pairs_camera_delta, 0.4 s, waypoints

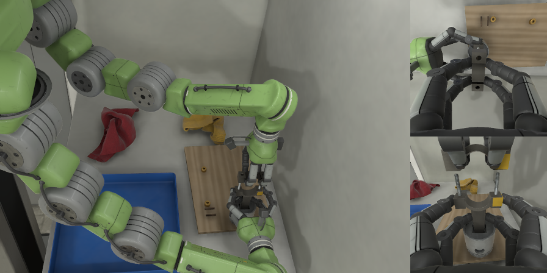R 115 161 1114, -10 -64 76, 99 1 14, 67, tips 18 -42 146, 18 41 146, -18 17 146, -18 -17 146. L 123 100 1064, -11 70 71, -10 -72 69, 14, tips 18 15 146, 18 -16 146, -18 -16 146, -18 14 146. Base. Camera 1011, 10 -70 -71

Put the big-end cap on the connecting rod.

R: position x=-1 y=-1 z=+0 rotation rx=+0.1 ry=+0.6 rz=-0.6 grip=-15 thumb thumb_x=+0 thumb_y=+30 thumb_z=-7 index index_x=+0 index_y=-43 index_z=-14 middle middle_x=+0 middle_y=-36 middle_z=-21 ring ring_x=+0 ring_y=+37 ring_z=-21 | L: position x=-1 y=+8 z=+8 rotation rx=-0.3 ry=+0.5 rz=+0.2 grip=-14 thumb thumb_x=+0 thumb_y=-21 thumb_z=-11 index index_x=+0 index_y=+30 index_z=-16 middle middle_x=+0 middle_y=+32 middle_z=-17 ring ring_x=+0 ring_y=-32 ring_z=-18 | base forward=+0 left=+0 turn_left=+0.0
